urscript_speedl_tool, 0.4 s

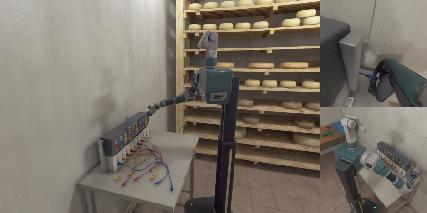R -176 646 1697, -19 93 -33, -87 0 49, 2, tips 18 34 106, 19 57 108, 6 45 65, -10 43 57, -22 42 52. Base. Camera 733, -1 27 96, 100 2 0

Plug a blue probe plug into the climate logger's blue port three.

speedl(in_tool([0.002, 0.000, -0.004, 0.00, 0.00, 0.00]), a=5)
rq_move(255)
set_thumb([0.000, 0.000, 0.000])
set_index([0.000, 0.000, 0.000])
set_middle([0.000, 0.000, 0.000])
set_ring([0.000, 0.000, 0.000])
set_little([0.000, 0.000, 0.000])
set_base([0.000, 0.000, 0.000])
